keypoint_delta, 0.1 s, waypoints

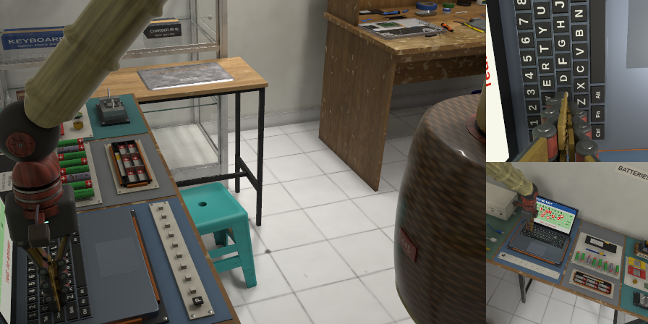R -282 593 669, 0 100 -1, 95 0 32, 0. Base. Camera 628, 0 47 88, 100 -1 0

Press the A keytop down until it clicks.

R507489499481499496519499509 B500500500
